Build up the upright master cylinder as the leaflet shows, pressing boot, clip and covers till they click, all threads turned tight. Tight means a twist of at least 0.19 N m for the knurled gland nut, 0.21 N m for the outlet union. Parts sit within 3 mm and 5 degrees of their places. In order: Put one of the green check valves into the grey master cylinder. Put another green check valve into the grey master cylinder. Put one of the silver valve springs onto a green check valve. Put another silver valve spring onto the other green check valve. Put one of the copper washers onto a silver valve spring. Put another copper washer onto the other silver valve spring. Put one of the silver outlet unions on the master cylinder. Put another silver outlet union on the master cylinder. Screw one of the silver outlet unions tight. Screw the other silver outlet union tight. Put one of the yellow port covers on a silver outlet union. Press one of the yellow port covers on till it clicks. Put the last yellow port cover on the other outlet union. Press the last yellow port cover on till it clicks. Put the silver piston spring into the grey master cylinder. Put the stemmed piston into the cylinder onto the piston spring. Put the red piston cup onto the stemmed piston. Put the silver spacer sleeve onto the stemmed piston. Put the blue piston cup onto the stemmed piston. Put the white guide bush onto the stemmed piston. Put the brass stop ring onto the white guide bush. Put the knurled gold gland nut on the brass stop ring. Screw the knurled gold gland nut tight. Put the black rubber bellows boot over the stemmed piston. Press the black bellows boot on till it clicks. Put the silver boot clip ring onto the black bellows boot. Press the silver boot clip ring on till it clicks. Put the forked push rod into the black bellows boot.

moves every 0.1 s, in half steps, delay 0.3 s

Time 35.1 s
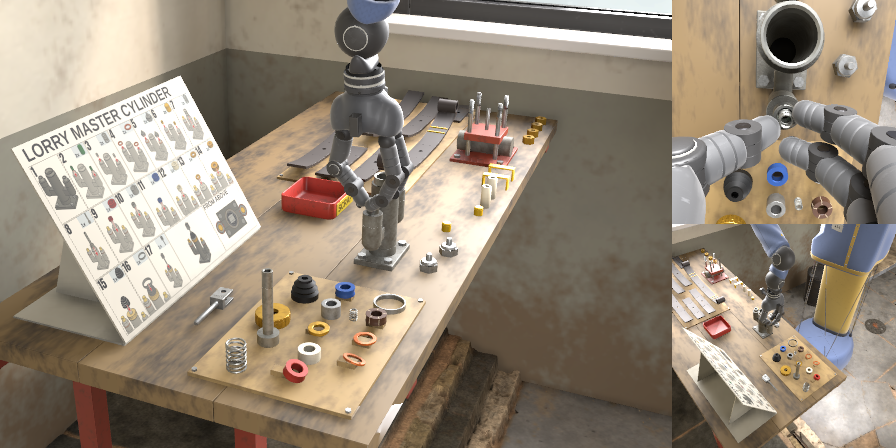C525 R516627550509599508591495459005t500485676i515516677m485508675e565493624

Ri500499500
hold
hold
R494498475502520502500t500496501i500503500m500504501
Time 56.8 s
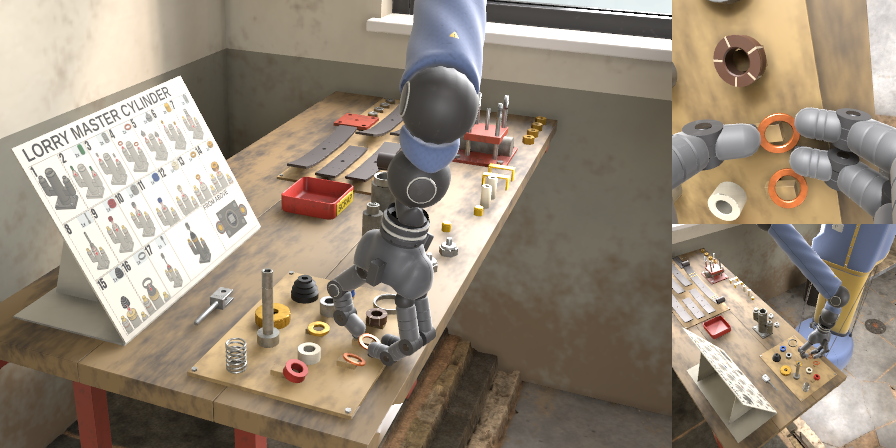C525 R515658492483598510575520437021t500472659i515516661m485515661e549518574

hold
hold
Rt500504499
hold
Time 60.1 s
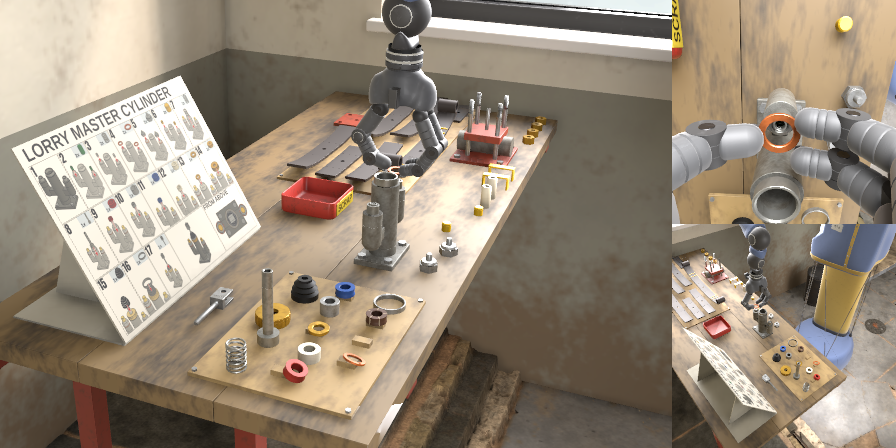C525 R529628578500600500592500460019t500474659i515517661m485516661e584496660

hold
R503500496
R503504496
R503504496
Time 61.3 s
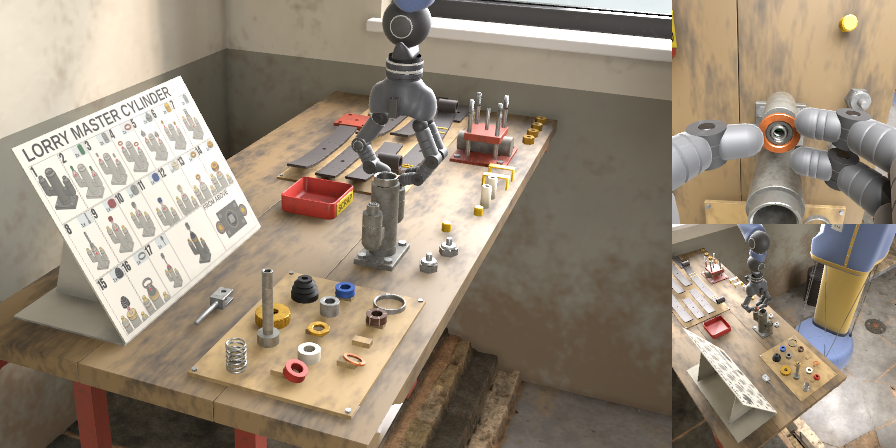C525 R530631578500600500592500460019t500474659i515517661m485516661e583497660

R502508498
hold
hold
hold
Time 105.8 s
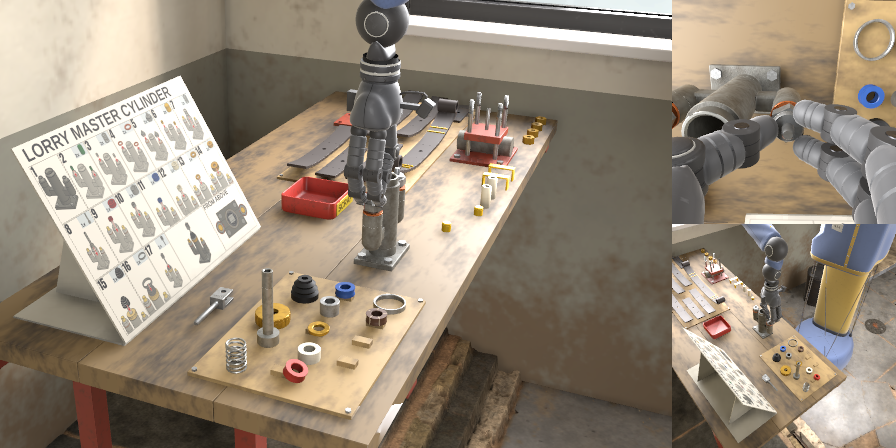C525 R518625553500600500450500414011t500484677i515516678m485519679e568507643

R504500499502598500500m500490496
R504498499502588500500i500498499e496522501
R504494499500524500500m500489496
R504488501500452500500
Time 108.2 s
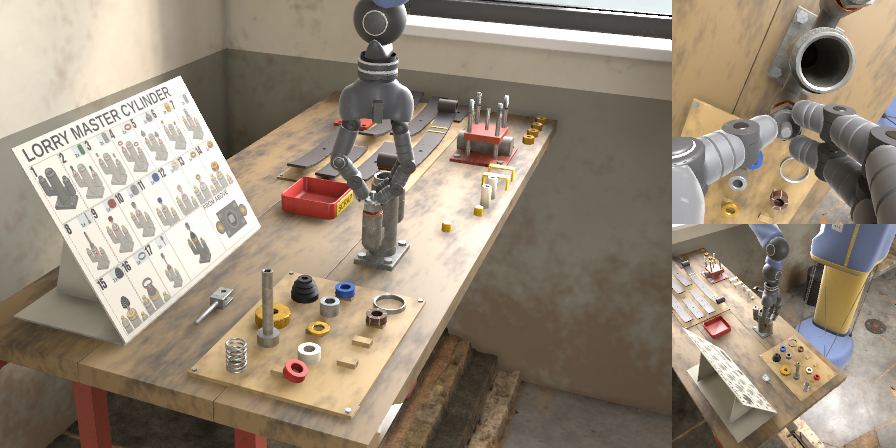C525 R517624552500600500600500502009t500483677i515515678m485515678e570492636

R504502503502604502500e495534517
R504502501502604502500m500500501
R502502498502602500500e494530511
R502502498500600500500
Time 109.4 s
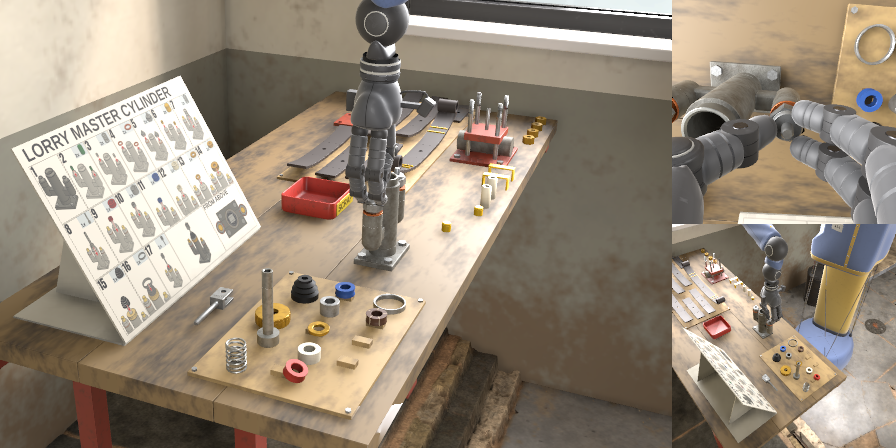C525 R518625552500600500454500411010t500483676i515515678m485516678e568507643

R504504499502600500500
R504504499502596500500m500499501
R504498499500542500500e499512504
R504494501500464498500i500500501m500498501
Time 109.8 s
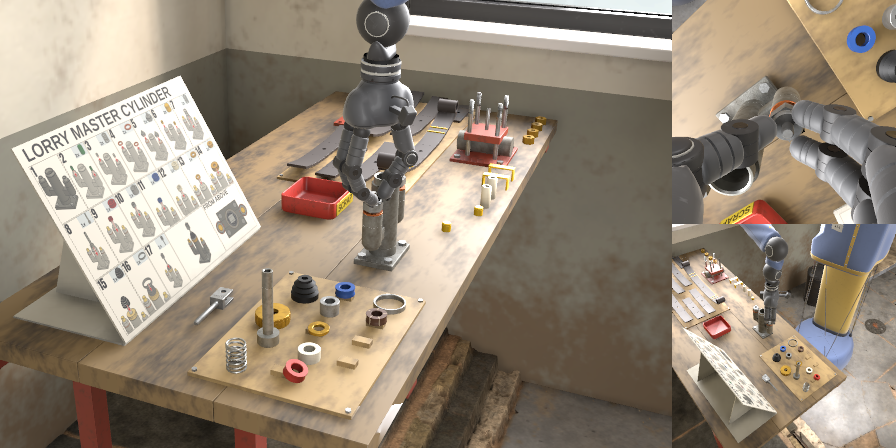C525 R518625552500600500407500464010t500483676i515515678m485516678e568512644

R504490503500418498500e504480499
R502492500500406498500m500499500e504478499
R500494498500404498500i500498499e503480496
R500496498500404498500i500497499m500500499
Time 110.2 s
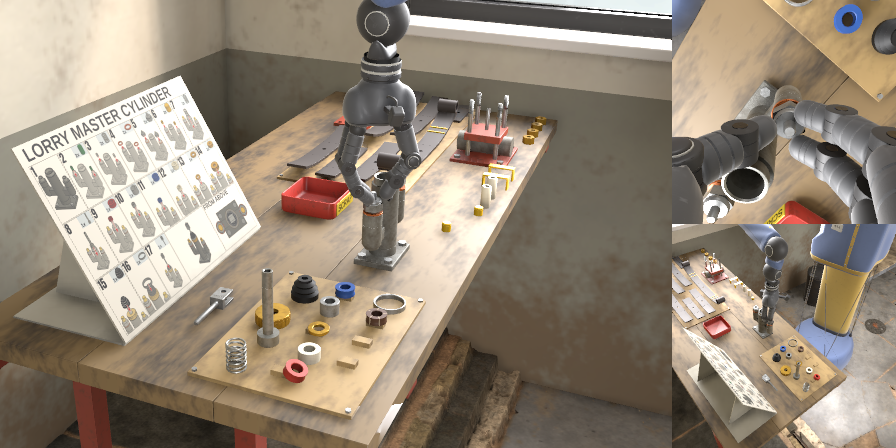C525 R519624553500600500404500472011t500483676i515517679m485515679e568513644

R500496498500402498500e503484496
R502496498500402500500i500497499
R502496498500402500500m500499499e503480494
R500498498500404498500m500499499
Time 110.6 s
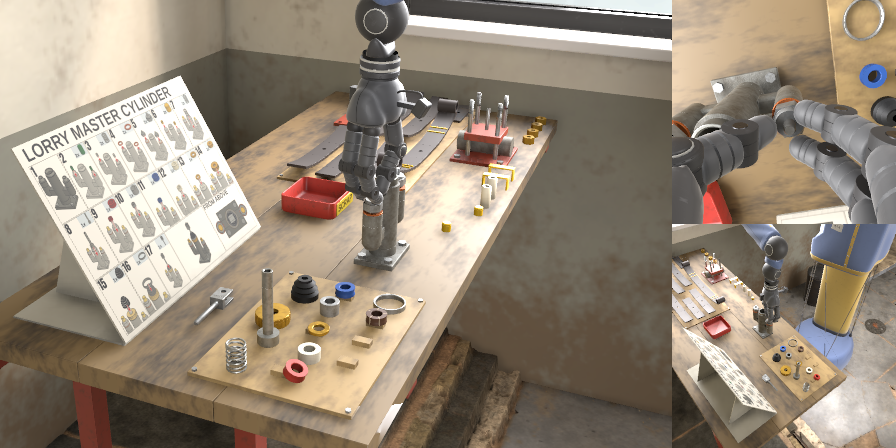C525 R518624553500600500445500416011t500483676i515517679m485516679e568508643

R501498496500404498500i500501500e502480490
R501498496500402498500
R500498498500402498500e502478488
R500498498500400498500
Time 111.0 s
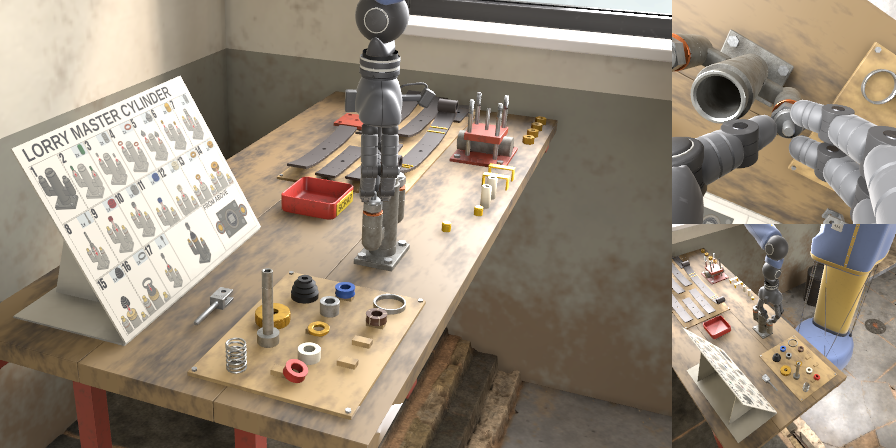C525 R518624553500600500514500401009t500483676i515514678m485515678e569504642

R501496496500400498500m500501500
R501496496498400500500e502478486
R501500496498400500500
R501502496500400500500
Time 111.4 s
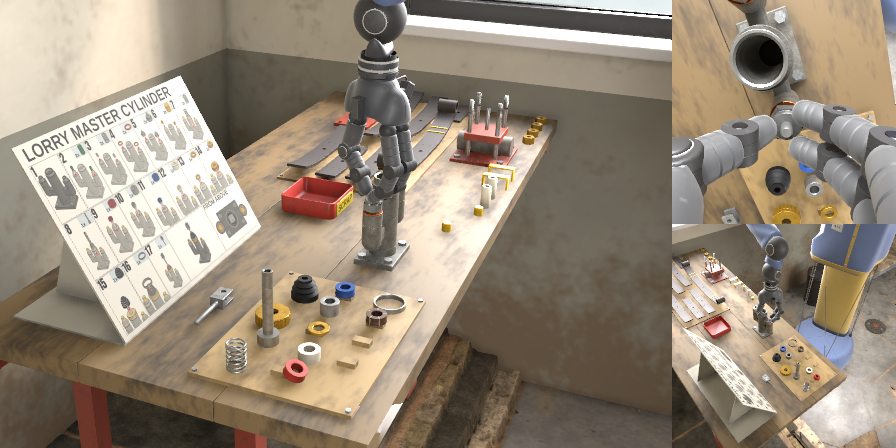C525 R518624553500600500577500436010t500483676i515515678m485515678e569498639

R501504496500424500500e498488486
R503500496500464500500
R502498498
hold
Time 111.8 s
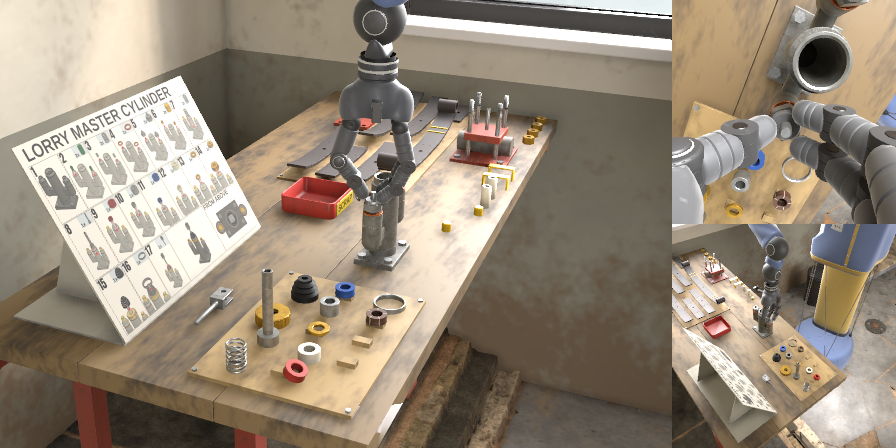C525 R517624552500600500600500503010t500483676i515516678m485516678e570493636

R502498498500502500500
R502498498500526500500t500501500
R502502498500566500500
R502504500500594500500e494534515
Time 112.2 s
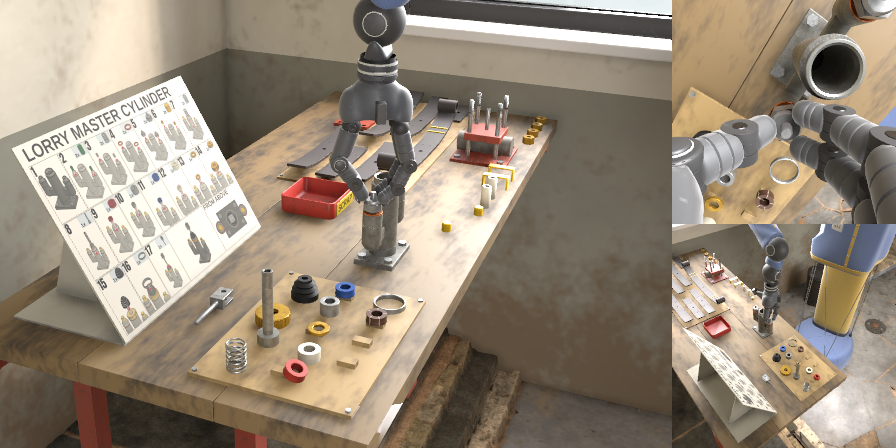C525 R517625552500600500599500511010t500483677i515516678m485516678e570492635

R504502501502602502500
R504502501502602502500m500500501
R504502501502602502500e494532511
R504502501502602500500m500499501
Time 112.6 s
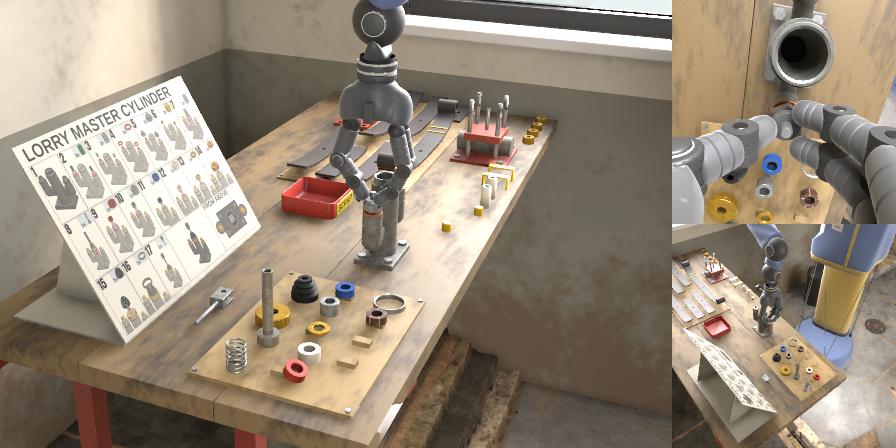C525 R517625552500600499593499462010t500483677i515516678m485516677e570496637

R504504499500600500500
R502504500500598502500e494532509
R502504500502598502500
R504504499502596500500e493526503
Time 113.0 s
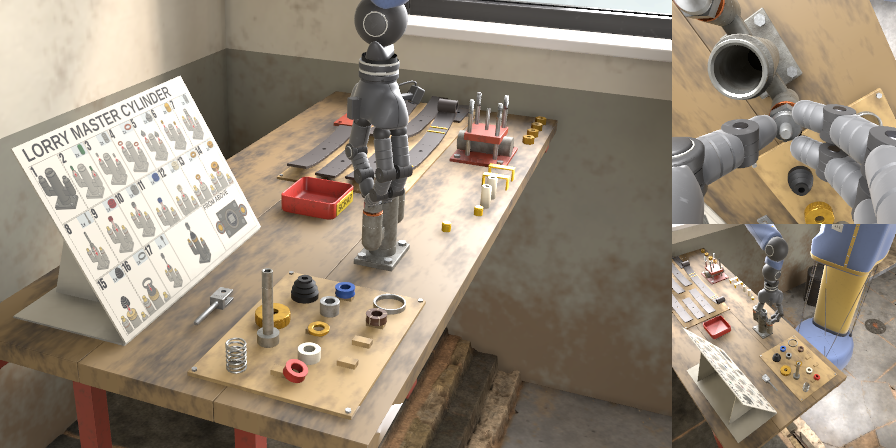C525 R518625552500600500542500409010t500483677i515516678m485516678e569501640

R504504499502598500500
R504504499502598500500
R504504499502598500500m500498501e495526505
R504504501502598500500
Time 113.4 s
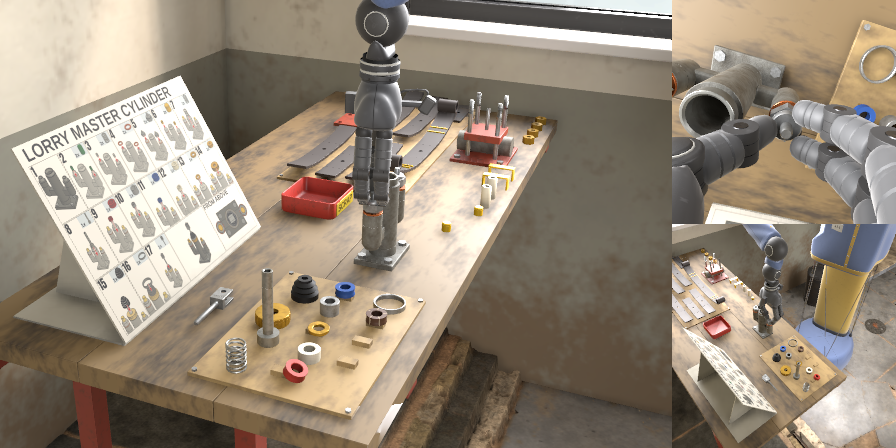C525 R518625552500600499473499404010t500483677i515516678m485516678e568506643

R504504499502598500500
R504504499500598500500m500498500e495524503
R504506499500596500500
R504502499
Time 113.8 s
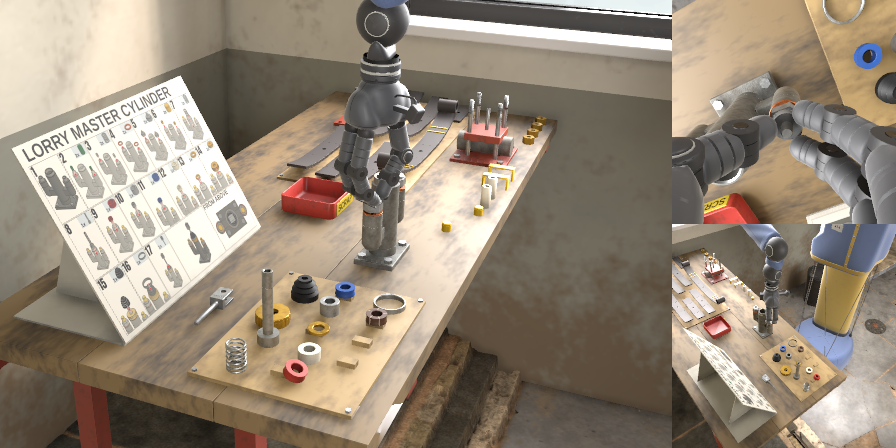C525 R518625552499600500416499446010t500483677i515516678m485516679e568511644

R504496499500478498500
R502492500500424498500e501480492
R502490498500404498500
R502492498500402498500m500501500
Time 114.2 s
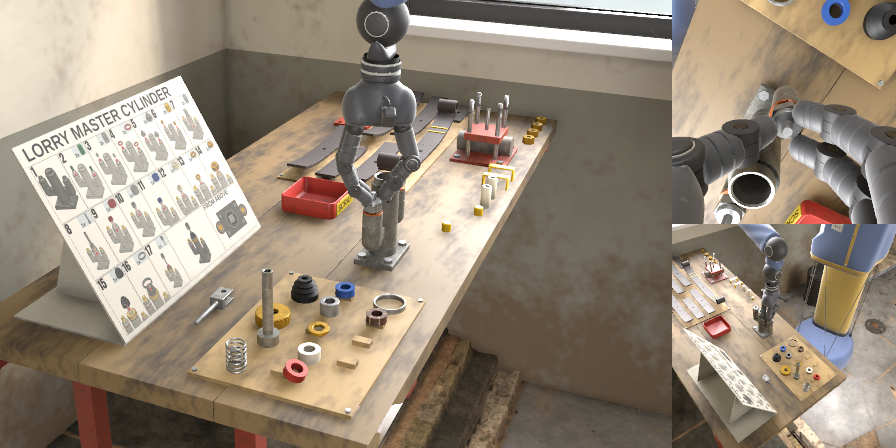C525 R518625552500600500401500484010t500483677i515516678m485515679e567514645

R502496498500404498500m500501499e502486498
R500498498500402500500
R500498498500404500500e503482494
R500498498500404498500
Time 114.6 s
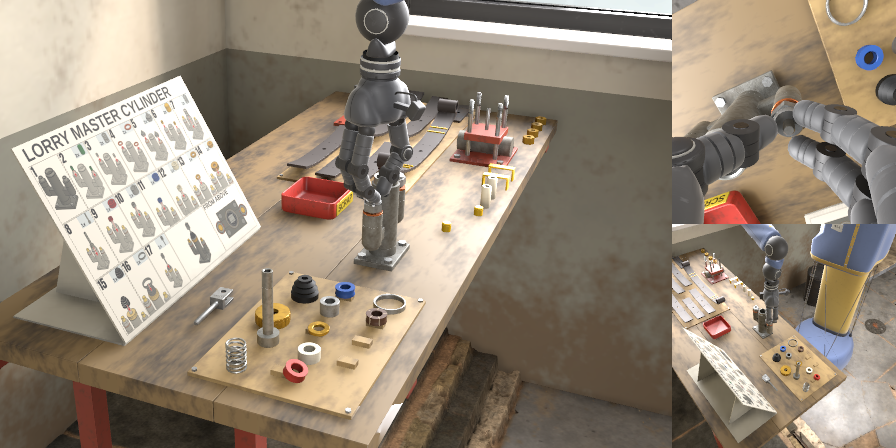C525 R518624553500600500429500430009t500483677i515516678m485515679e568510644

R500498498500402498500e501480492
R500498498500404498500
R500496498500404498500e502480490
R500498498498404498500
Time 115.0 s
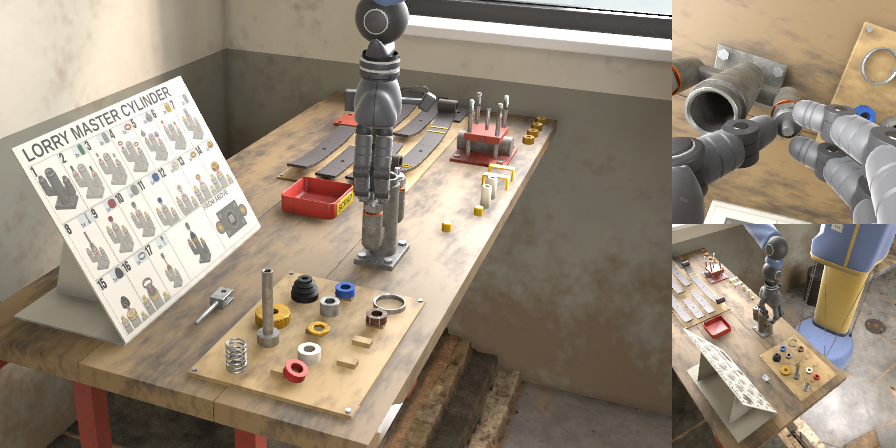C525 R518624553500600500492500400010t500483677i515516678m485515678e569506642

R500496498500402500500e504478490
R501496496500402500500
R501496496500402498500e502476486
R501500496500400498500
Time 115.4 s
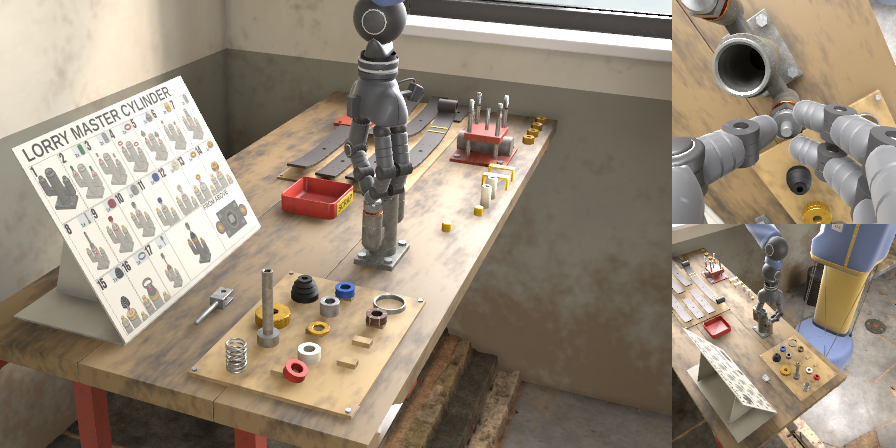C525 R517624553500600500560500420010t500483677i515516678m485515678e569501640

R501504496500398500500e500480486
R503504496500428500500
R502502498500506500500
R504504501500572500500
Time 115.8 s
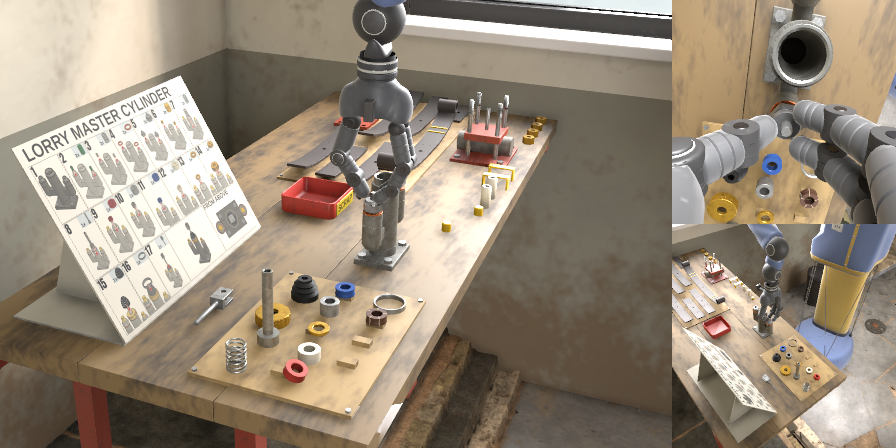C525 R517624552500600500598500480010t500483677i515516678m485515678e570495637

R502504502500598502500e495534517
R502502500500602502500
R504500499500602502500t500499500m500499500e496532514
R506500499502600500500
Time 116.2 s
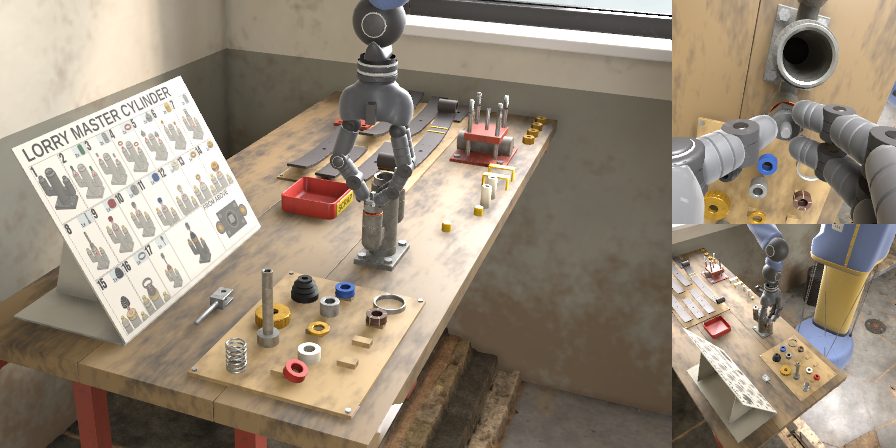C525 R517625552500600500595500469010t500483677i515515678m485516678e569496637

R504500499502600500500e494530509
R504500501502598502500t500501500m500498500
R504500499500598502500e498528514
R504500499500598502500t500502500m500497499
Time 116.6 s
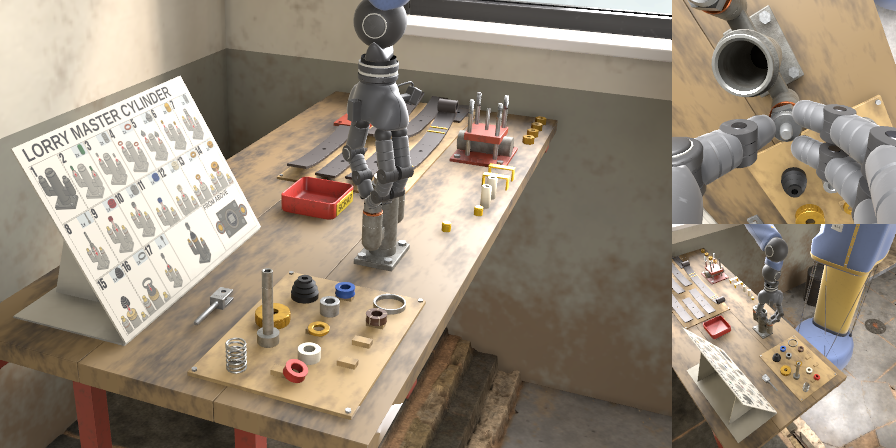C525 R518625553500600500549500413012t500482677i515516678m485517678e569501640

R504500499502598500500m500496499
R504500499502598500500m500495499e495526505
R505502497500598502500m500495498
R504502499500598502500i500499500m500495498e498528512
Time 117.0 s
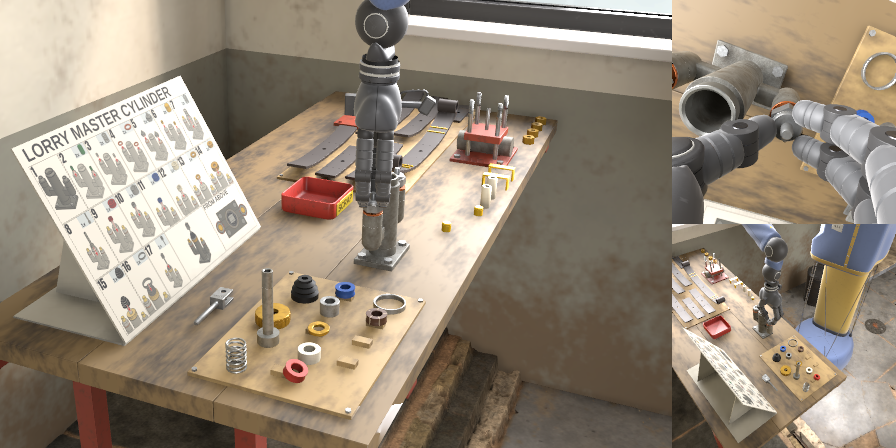C525 R518625553500600500480500402011t500483677i515516678m485518679e568507642

R504502499500598502500m500494498
R504502499500600502500e497526506
R504500499500598502500m500493498
R504500499502580500500t500499500m500492497
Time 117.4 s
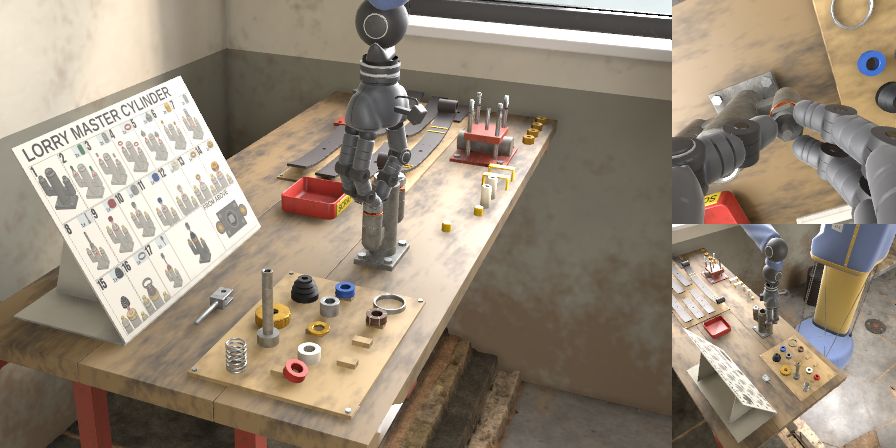C525 R518625552500600500421500439011t500484677i515516678m485518679e568511643

R502494500502510500500i500498499e498500498
R502488500500442498500m500492496
R504488501500410498500i500497499m500492497
R502492498500402498500m500496498e503480496
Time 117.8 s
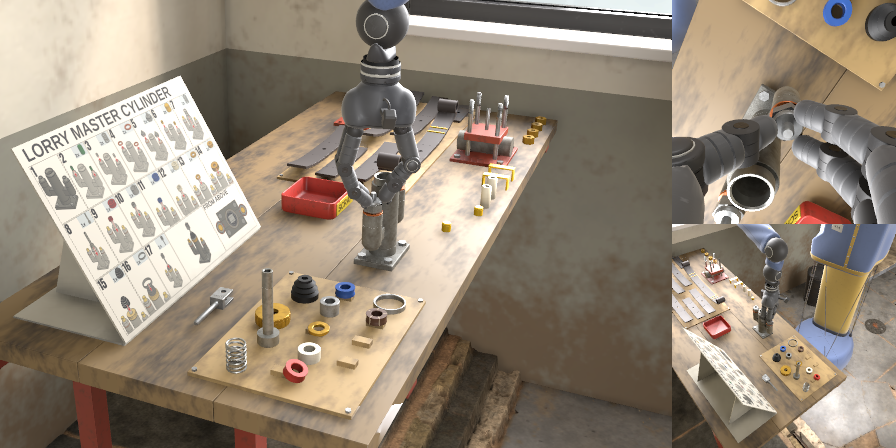C525 R518625552500600500400500494012t500483677i515517679m485518679e567515645

R502496498500400498500e503478494
R502496498500402498500m500499500
R500496500500402500500m500503501e504482499
R498496498498404500500m500504502
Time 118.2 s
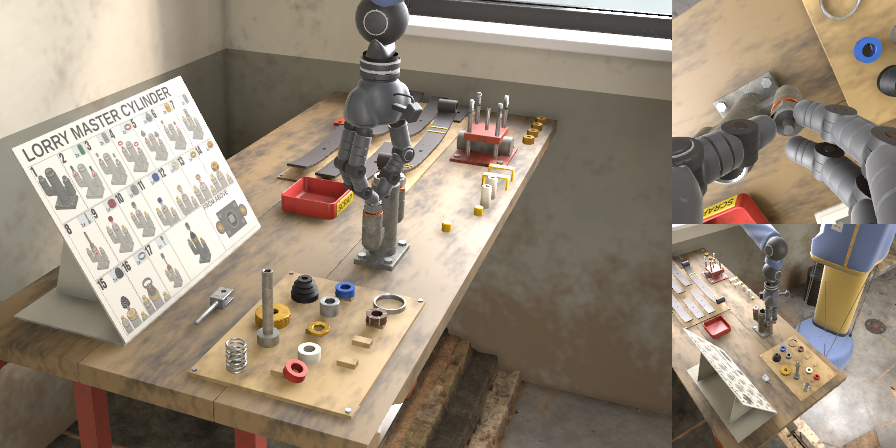C525 R518624553500600500424500435009t500483677i515516678m485512676e568511644

R500498498500404498500i500501500e501482492
R500498498500404498500
R501498496500404498500m500503501e502480490
R501498496500404498500m500503501
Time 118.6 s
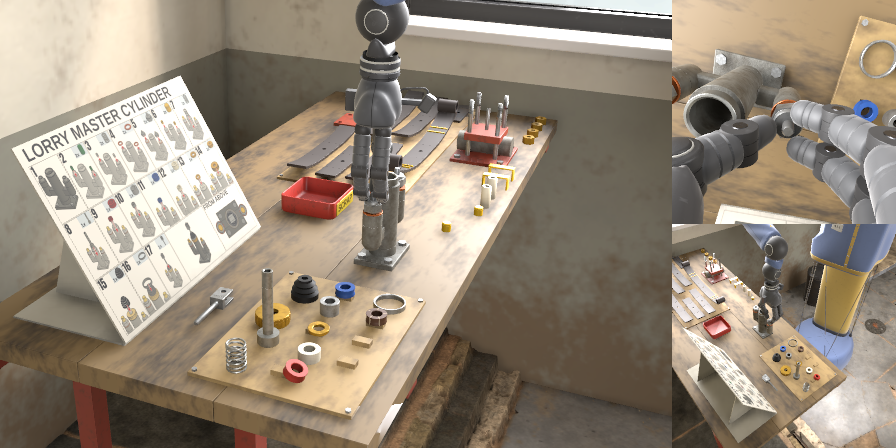C525 R518624553500600500485500401008t500483677i515514678m485513677e569507643

R501498496500402500500m500504502e502478490
R500498498500402500500m500504502
R500496498500400498500m500501500e502478488
R501498496500400498500
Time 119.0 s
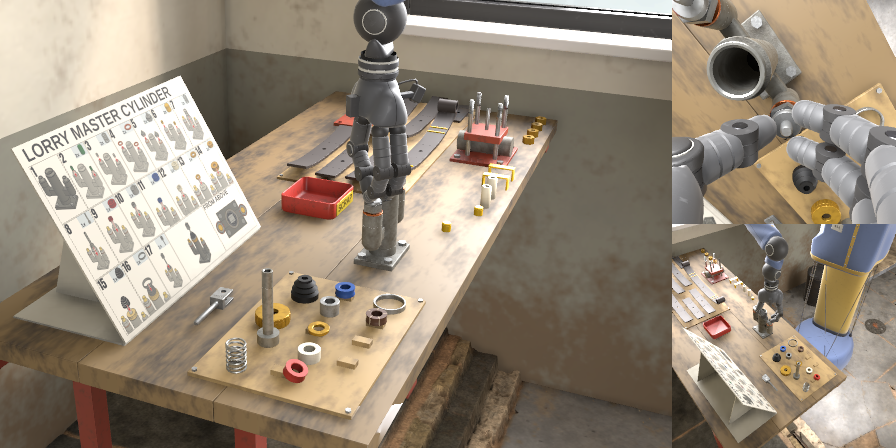C525 R518624553500600500554500416010t500483677i515515678m485514677e569502640

R501500496498400500500m500499499e502478486
R503504496500408500500
R502504498500474500500
R502504498500550500500
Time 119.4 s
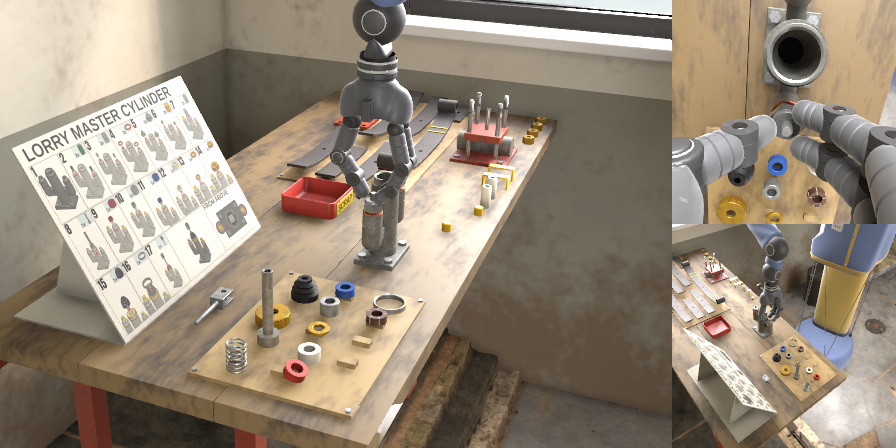C525 R517624552500600500597500474011t500483677i515515678m485516678e569497638

R502504500500592502500e495532515
R502502500502604502500m500500501
R504502501502602502500t500501500
R504504499500602500500e494534513
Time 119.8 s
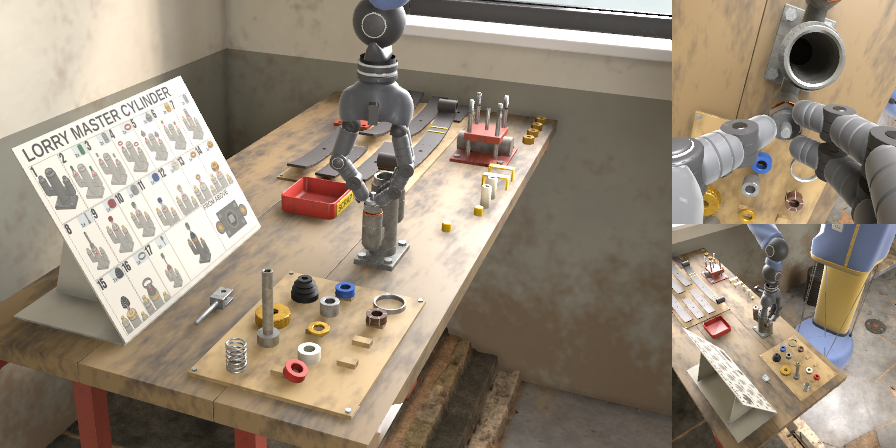C525 R517625552500600500597500476011t500483677i515516678m485516678e569496637

R502504500500600502500
R502504500502600502500m500499501
R504504501502600500500e495530507
R504504499502598500500
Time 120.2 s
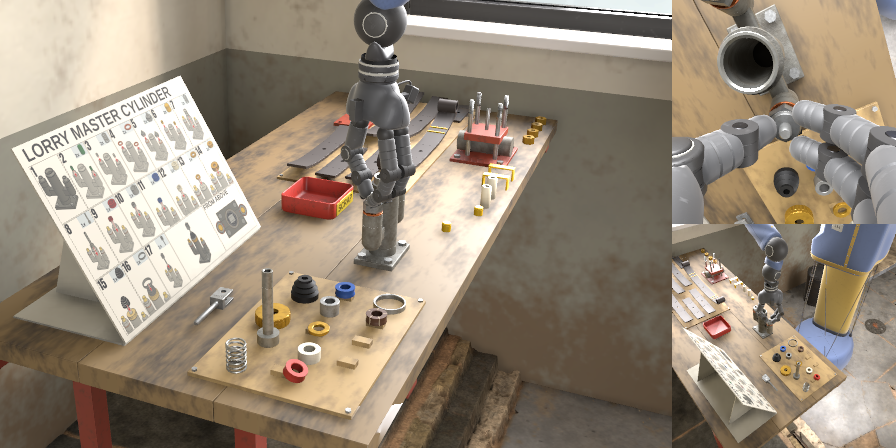C525 R518625552500600499555499417011t500483677i515516678m485516678e569501640

R504504499502598500500
R504504501502600500500e495528507
R504504501502600500500m500499500
R504506499502598500500
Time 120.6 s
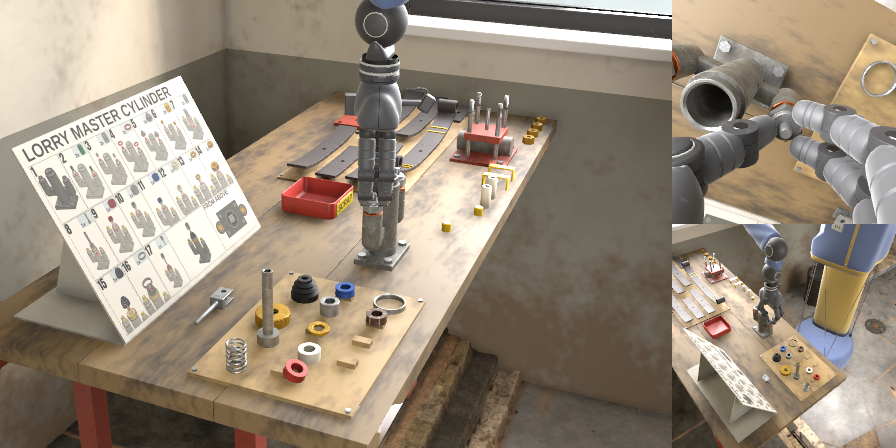C525 R518625552500600499488499401010t500483677i515516678m485516678e568506642

R504506499502600500500e495528505
R504504501502598500500
R504504499502598500500
R504504499502598500500t500499500e495526503
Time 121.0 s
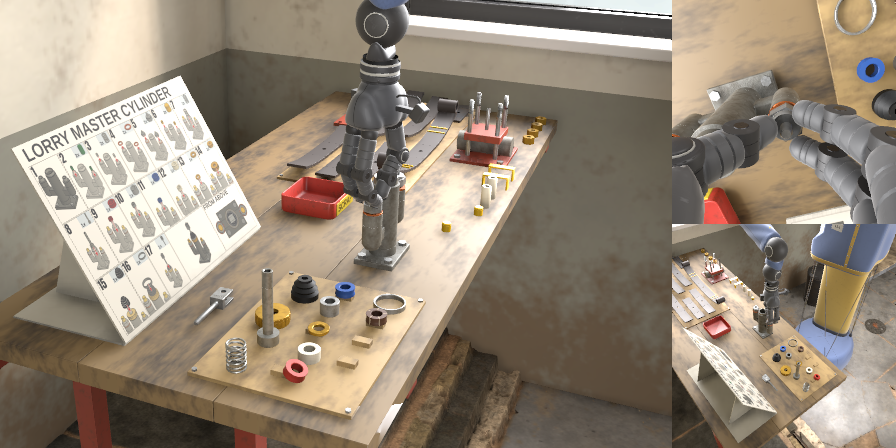C525 R518625552500600499425499433010t500483677i515516678m485516678e568512644

R504504501500572500500i500499500m500498500
R504504501500534500500
hold
Ri500498500
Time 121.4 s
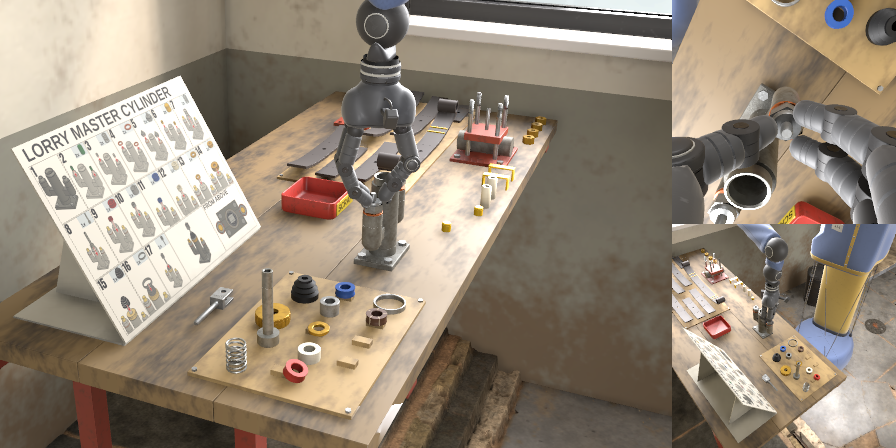C525 R518625552500600500400500496010t500483677i515516678m485516678e567515644

hold
R504504499500498498500
R504500501500472498500t500501500i500497499
R502494500500434498500m500499500e501484494
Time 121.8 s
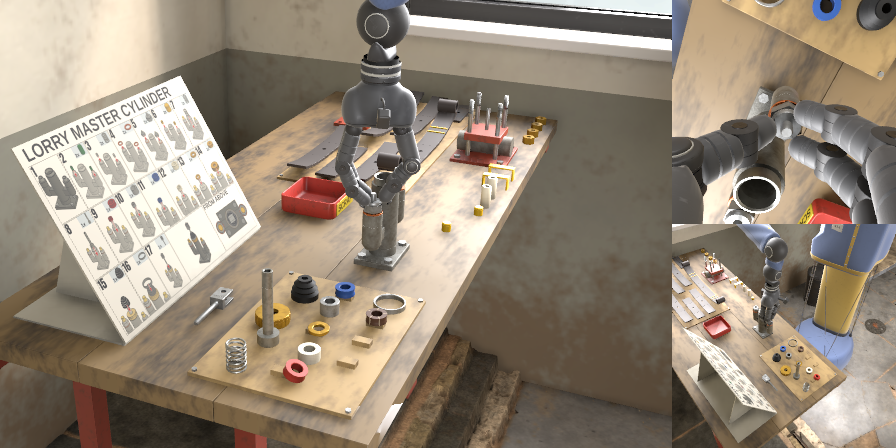C525 R518625552499600500400499504011t500483677i515517679m485515678e567516645

R500490500500410498500m500501500
R500490498500404498500
R502494498500404498500i500498499e501482494
R502498498500404498500i500500499
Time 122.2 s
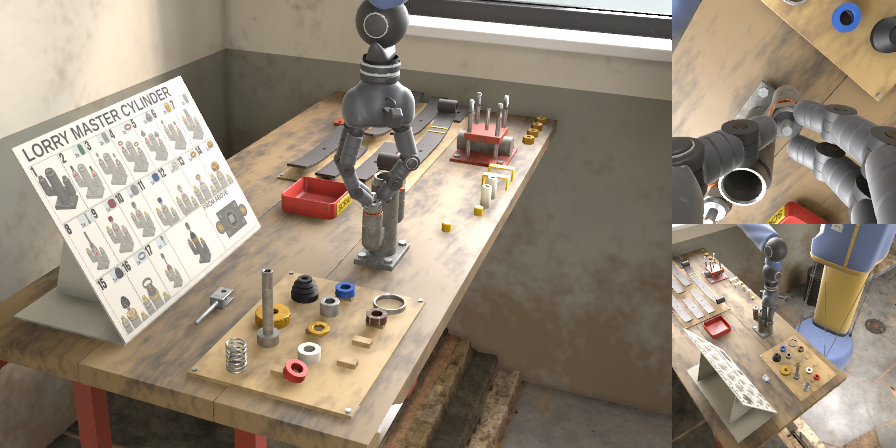C525 R518625553500600500404500472009t500483677i515516679m485514678e567515645

R500498500500404498500i500501500e503480494
R500498500500404500500
R500496498500404500500
R502496498500404498500e501482492
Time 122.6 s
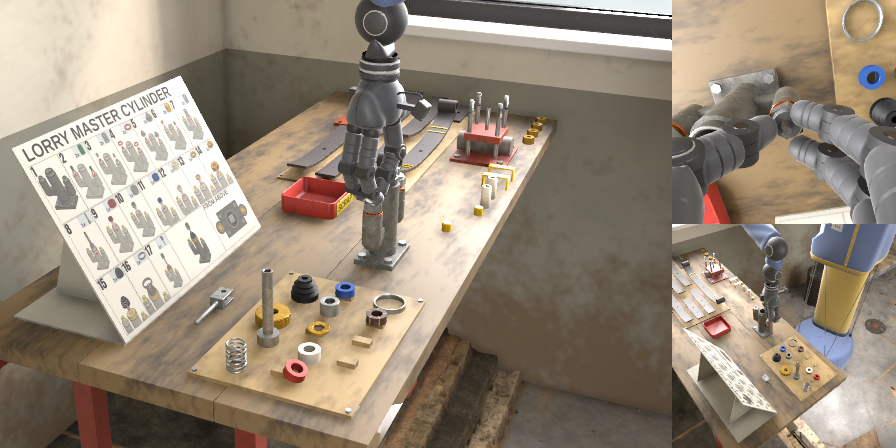C525 R518624553500600500446500416009t500483677i515514677m485515678e568510643

R501496496500402498500
R501496496500402498500e502478490
R501498496500404498500
R500496498500404500500e503478492
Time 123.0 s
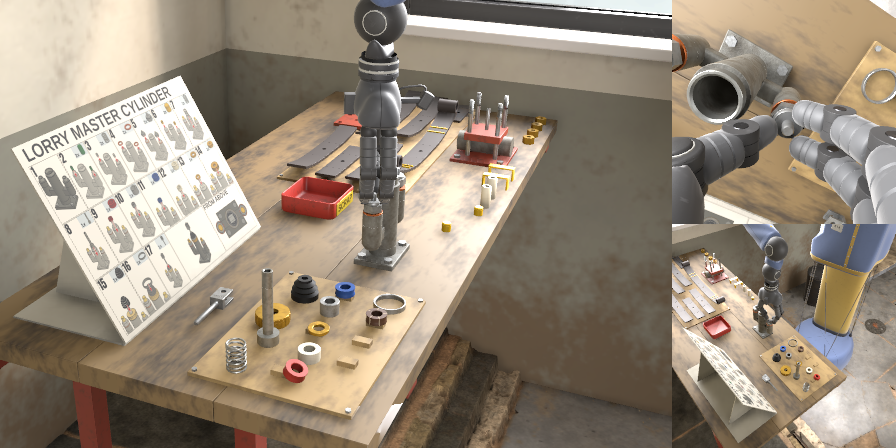C525 R518624553500600500513500401010t500483677i515516678m485515678e568506642

R502498498498402500500
R502498498498400498500e504478490
R500500498500398498500
R501502496500398500500
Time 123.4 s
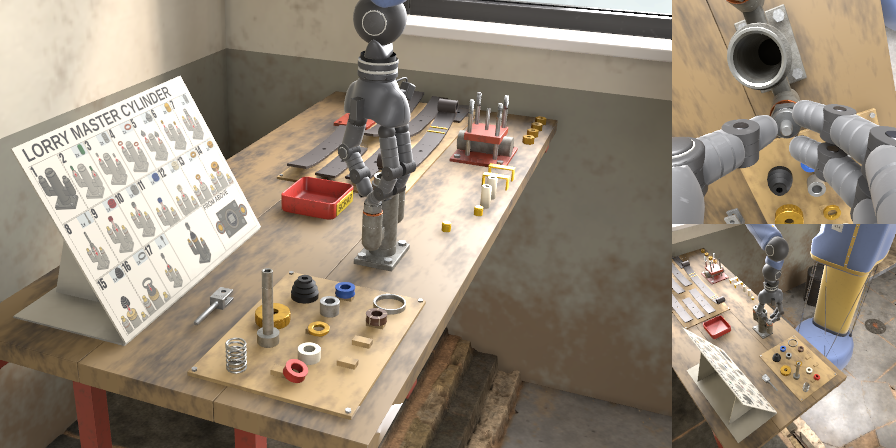C525 R517624552500600500575500434010t500483677i515516678m485515678e569500639

R503504496500444500500
R502504498500522500500e497510504
R502504498500578502500
R502504500502598502500t500499500
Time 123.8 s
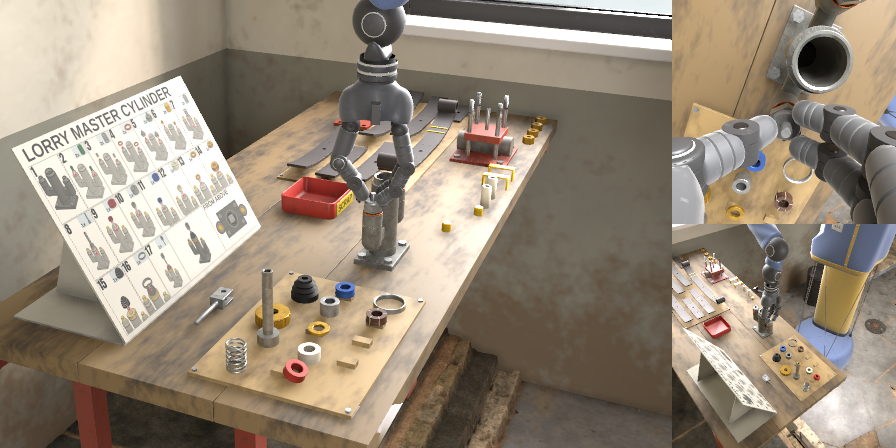C525 R517625552500600500600500500010t500483677i515516678m485515678e570495637

R504504501502600502500e494532513
R504504499500600500500
R502504498500602500500e494532511
R502504500502602502500m500500501
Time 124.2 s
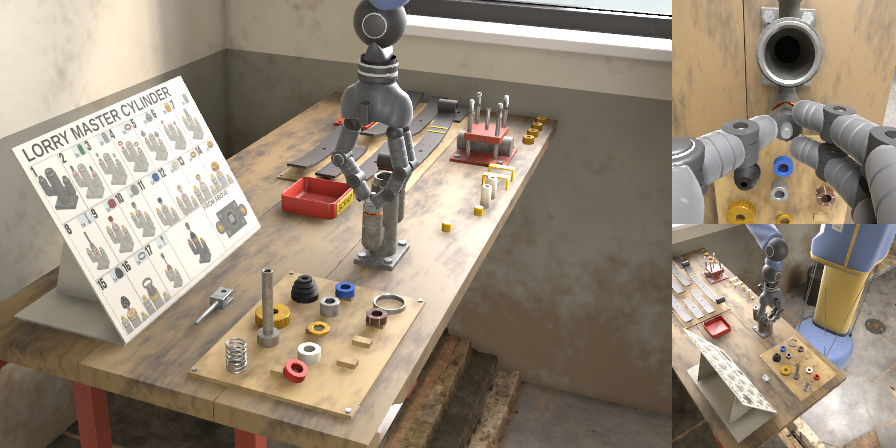C525 R517625552500600500586500450010t500483677i515515678m485516678e569499639

R502504500502600502500
R502504498502600502500e495530507
R502504498502600500500t500501500i500500501
R502504500502602500500e495530507
